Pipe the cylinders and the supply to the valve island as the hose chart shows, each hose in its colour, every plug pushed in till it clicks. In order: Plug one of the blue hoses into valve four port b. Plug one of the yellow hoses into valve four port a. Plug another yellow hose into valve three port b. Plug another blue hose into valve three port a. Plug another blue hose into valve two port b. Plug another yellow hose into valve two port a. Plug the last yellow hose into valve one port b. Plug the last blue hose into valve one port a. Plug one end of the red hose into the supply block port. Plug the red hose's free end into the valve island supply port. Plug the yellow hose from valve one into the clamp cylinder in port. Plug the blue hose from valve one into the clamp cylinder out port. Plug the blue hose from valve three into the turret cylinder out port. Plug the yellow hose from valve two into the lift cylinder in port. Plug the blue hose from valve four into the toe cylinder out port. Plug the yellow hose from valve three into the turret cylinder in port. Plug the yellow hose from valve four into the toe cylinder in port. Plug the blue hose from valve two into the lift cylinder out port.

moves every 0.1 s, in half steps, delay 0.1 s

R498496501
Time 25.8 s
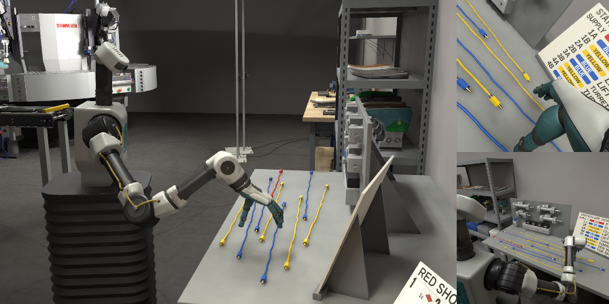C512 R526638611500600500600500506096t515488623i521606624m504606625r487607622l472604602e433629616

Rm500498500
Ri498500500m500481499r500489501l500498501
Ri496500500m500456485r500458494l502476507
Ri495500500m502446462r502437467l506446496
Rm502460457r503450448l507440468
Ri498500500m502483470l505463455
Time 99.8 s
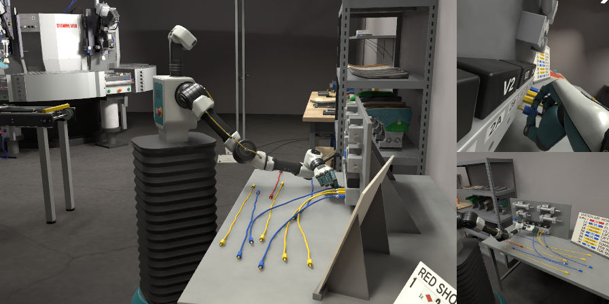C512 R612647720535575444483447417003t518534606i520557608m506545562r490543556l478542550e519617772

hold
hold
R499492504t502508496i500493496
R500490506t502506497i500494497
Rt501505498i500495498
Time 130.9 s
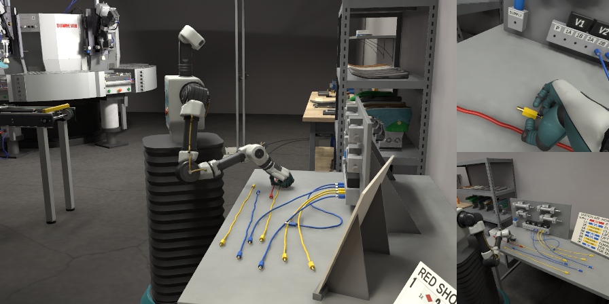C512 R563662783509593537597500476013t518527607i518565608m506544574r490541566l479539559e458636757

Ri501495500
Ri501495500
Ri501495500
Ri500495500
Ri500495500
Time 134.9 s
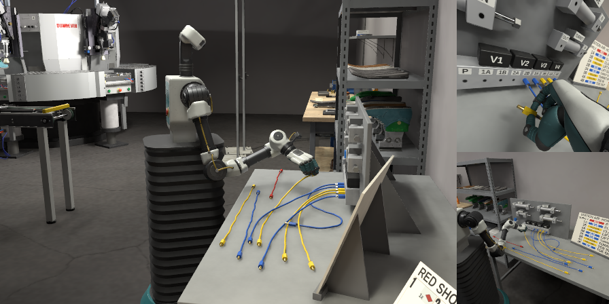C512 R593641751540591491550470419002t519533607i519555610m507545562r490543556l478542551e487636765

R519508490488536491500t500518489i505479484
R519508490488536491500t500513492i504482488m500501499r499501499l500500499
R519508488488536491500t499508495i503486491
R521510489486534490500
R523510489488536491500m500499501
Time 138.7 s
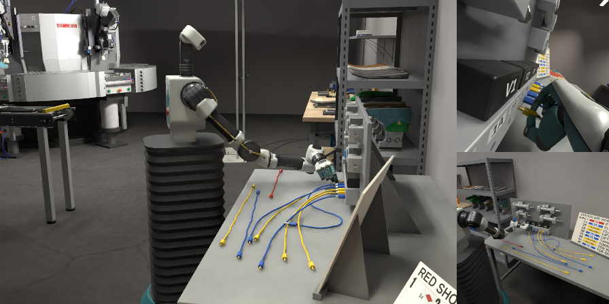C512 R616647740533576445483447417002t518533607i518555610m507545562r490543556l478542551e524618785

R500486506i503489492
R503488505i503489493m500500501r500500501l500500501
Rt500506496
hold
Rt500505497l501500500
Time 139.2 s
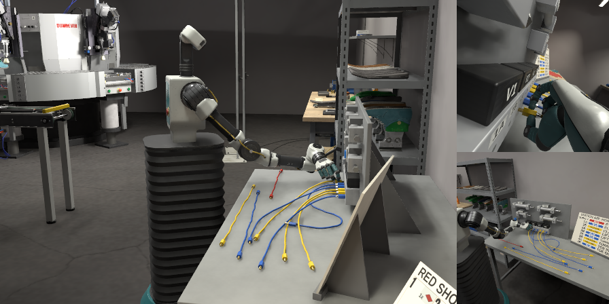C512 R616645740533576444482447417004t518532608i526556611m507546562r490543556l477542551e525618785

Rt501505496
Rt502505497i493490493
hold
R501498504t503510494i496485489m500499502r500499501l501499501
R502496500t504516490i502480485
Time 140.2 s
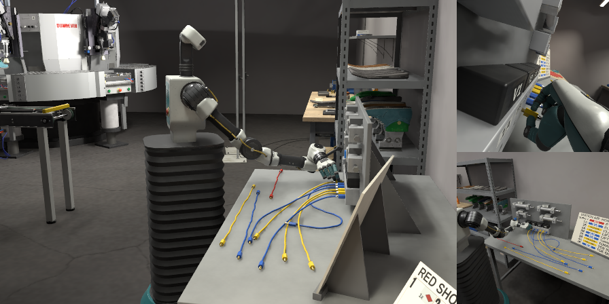C512 R618646740533576444483447417003t518532608i518555610m507545563r490543556l478542551e527616786

Rt504520487i505479484
Rt504522485i506477482m500500499
hold
hold
R500494500t502512493i503487492
R496494501t500499500i500499500m500500501
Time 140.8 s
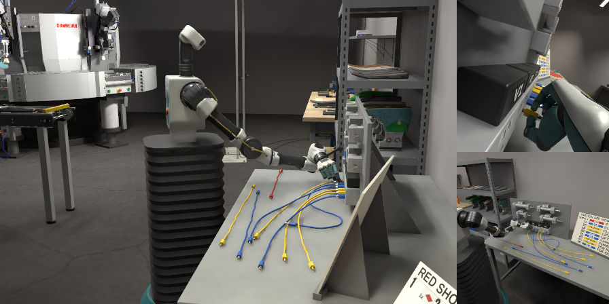C512 R618646740533576445483447417003t518532608i518555610m507545562r490543556l478542551e527616786

Rt500497500i500502500
R496496501t500495500i499504500
R494504499t500492500i499512498m500499503r500499502l500499501
R492508498t500496499i499510498m500499506r500498506l501497503
R492506498t500502499i500505499m500499507r500499504l500499503
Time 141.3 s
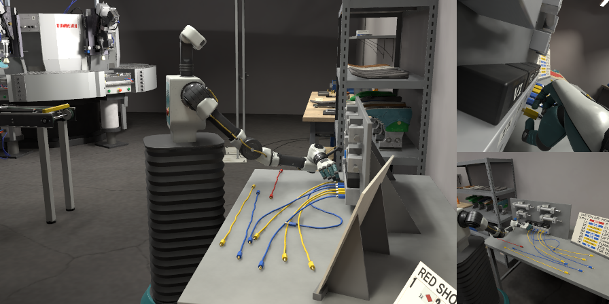C512 R618646740533576445483447417014t518525608i517564609m507544565r490543557l478541552e526616786

Rt500504499m500500506r500497504l501499505
Rt500503499i500499500m500500505r500499504
Rr500499504l501499504
Rr500500502l500500502
Rr500500502l500500502
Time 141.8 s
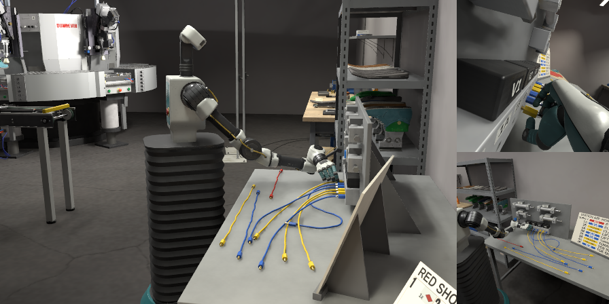C512 R617647740533576445483447417011t518529607i517566608m507543574r490540565l479539559e526617785

hold
Rt500504500i501494500
hold
Rt500504500i501494500
Rt500498500i501494500
Ri500499499
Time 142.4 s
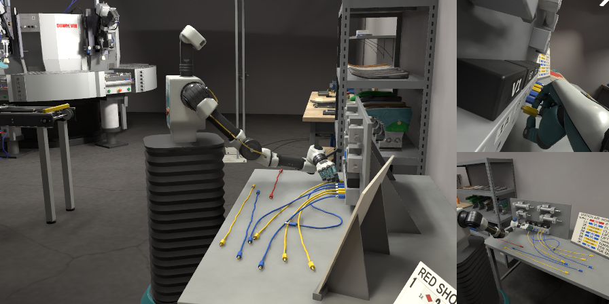C512 R617647740533576445483447417005t517532607i518560609m507543574r490540566l479539560e526617785

R498496501t501507496i501493495m500500499r500500499l500500499
Rt502516492i503486490m500500497r500500497l500500497
Rt502520489i504482488l501500497
Rt502520489i504481488m500500497r500500497
Rt502520489m500500497r500500497l501501498
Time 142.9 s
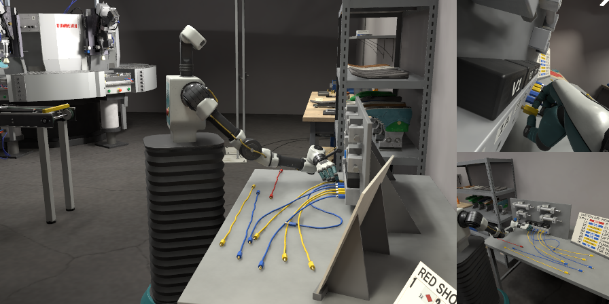C512 R617647740533576445483447417002t518533605i519557607m507544571r490540563l479539557e526617785

Rt502520489m500500497l500500498
Rt502516491i503484491m500500497r500500497l500500498
R500494502t501512494i502487494m500500497l500500498
R501494502t501509496i502490496m500500497r500501497l500501498
R505494503t501510495i501488494m500500497l500501498
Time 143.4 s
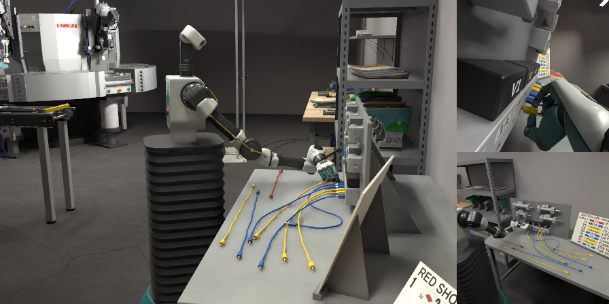C512 R617647740533576444483447417002t518534606i520558608m507544566r490540559l479540554e526617785

R511494505t501513493i500486492r500501498l500501498
R516494504t502515492i502484490m500501498r500501498l500501498
R516492502t503516491i503483489
R516492504t504518490i502480487r499501499
R517492504t505520488i504479486r499502499
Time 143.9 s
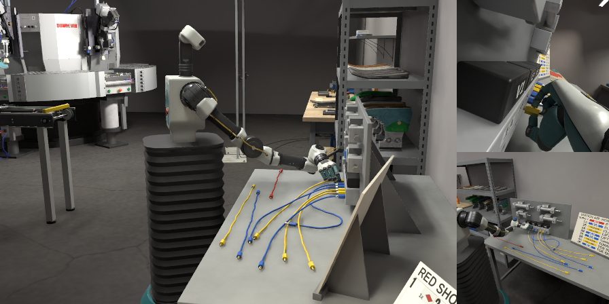C512 R619647740533576444482447417002t515535605i519557608m507545563r490542556l478542551e529614786

R518492502i504479486
R518492502
R518492502
hold
hold
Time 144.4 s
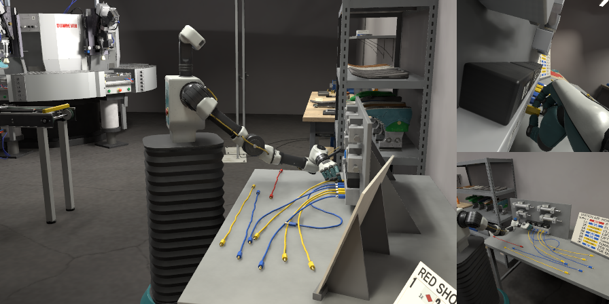C512 R620647740533576444482447417001t514535605i518558608m507545563r490543556l478542551e530613786

R503492503
R496494501
R491494502
R489494503
hold
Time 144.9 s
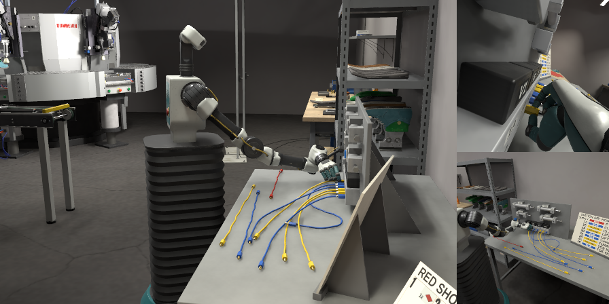C512 R619647740533576445483447417001t516535605i518557608m507545563r490543556l478542551e528615786

hold
hold
R498494501t503518490i504481488m500500501r500500501l500500501
R500494500t502509495i502492494m500499505r500498503l501498502
R500494500t501497500i500505499m500498508r500497508l500499504
Rt501493501i499509499m500500506r500499505l500499505
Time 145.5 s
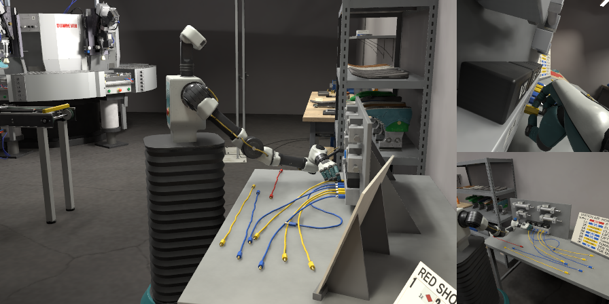C512 R619647740533576444483447417001t516535606i519557608m507544564r490543557l478541552e528615786

Rt501492502i498509500m499500506r500500503l500499504
Rt500494501m499500505r500500502l500500502
Rt500498500i499502500r500500502l501500502
Rt500501499m500500502r500500502
Ri500499500r500500502
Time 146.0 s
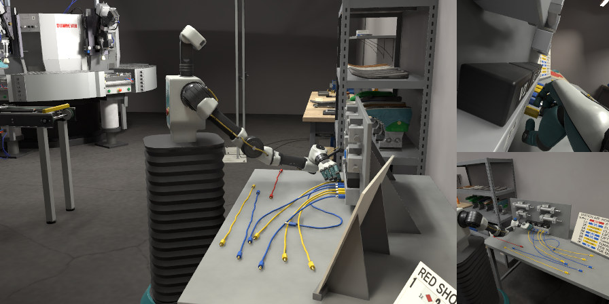C512 R620647739533576444483447417014t517526607i517568608m506543574r490541564l478540558e528615786

R492492506500496500500l500500501
R482482514503488503500
R471470524507480506500r500499501l500499501
R464462528509474506500
R461462531509470506500
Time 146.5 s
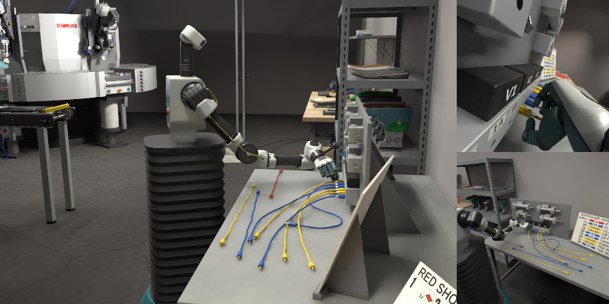C512 R616643743536579451493450414013t517528606i517567608m506543574r490540566l478539559e522621785

R462464529510466509500
R464466530510464509500
R464468528510464509500
R462472528510464509500
R463476526510466509500
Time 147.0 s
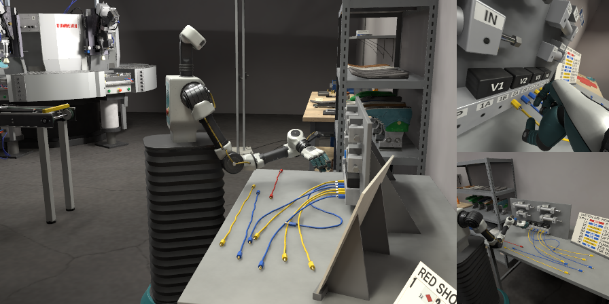C512 R607636751542586471525459412013t517528606i517567608m506543574r490540566l478539560e506631782

R462484528512466509500
R462490528512464509500
R464496528512464509500
R464504528510464509500
R464510526510464509500
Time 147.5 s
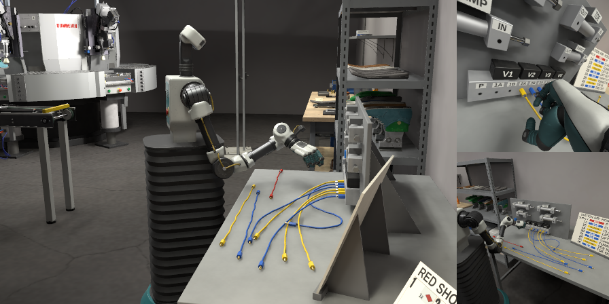C512 R597634759540591494555471422013t517528606i517567608m506543574r490540566l478539560e495636776

R465516524512464511500
R467518525512464511500
R466522527512464509500
R466524527512464509500
R466524527512466509500
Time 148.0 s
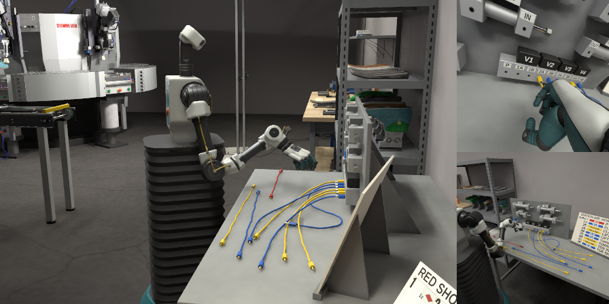C512 R588639766530594515580484442013t517528606i517567608m506543574r490540566l478539560e484637764

R464526528512466509500
R464526530512464509500
R459526533512464509500
R451524539512464509500
R456518536510470509500
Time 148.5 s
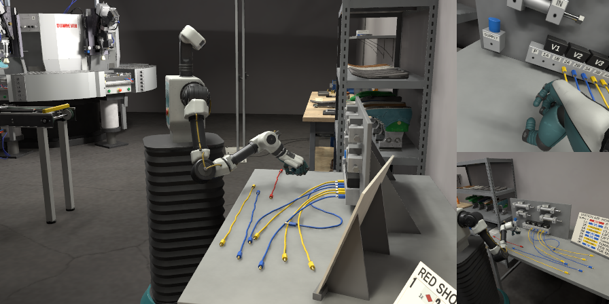C512 R577647774515594532595496469013t517528606i517567608m506543574r490540566l478539560e475632748

R476508521
hold
hold
hold
hold
